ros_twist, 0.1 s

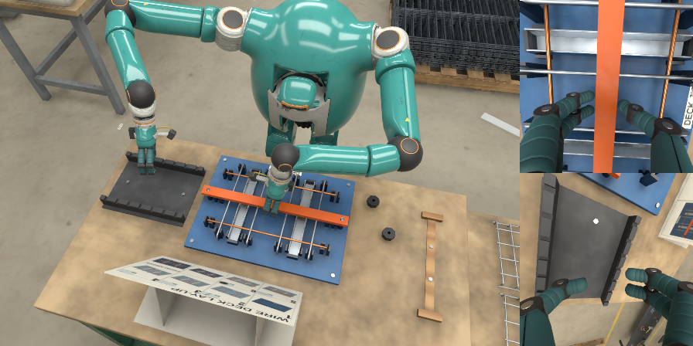R 453 -379 130, 34 0 -94, 88 34 32, 47, tips 0 -33 130, 12 31 130, -12 31 131. L 444 -6 54, 3 -14 -99, -100 0 -3, 33, tips 0 25 145, 12 -25 146, -12 -25 147. Base. Camera 1001 147 1045, -54 -18 -82, -26 96 -4

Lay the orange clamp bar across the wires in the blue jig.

right_twist: {linear: {x: 0.000, y: 0.000, z: 0.000}, angular: {x: 0.00, y: 0.00, z: 0.00}}
right_gripper: {position: 0.047}
right_thumb: {thumb_x: 0.000, thumb_y: 0.000, thumb_z: 0.000}
right_index: {index_x: 0.000, index_y: 0.000, index_z: 0.000}
right_middle: {middle_x: 0.000, middle_y: 0.000, middle_z: 0.000}
left_twist: {linear: {x: 0.000, y: 0.005, z: 0.000}, angular: {x: 0.00, y: 0.00, z: 0.00}}
left_gripper: {position: 0.038}
left_thumb: {thumb_x: 0.000, thumb_y: 0.010, thumb_z: 0.010}
left_index: {index_x: 0.000, index_y: 0.000, index_z: 0.000}
left_middle: {middle_x: 0.000, middle_y: 0.000, middle_z: 0.000}
cmd_vel: {linear: {x: 0.000, y: 0.000}, angular: {z: 0.00}}
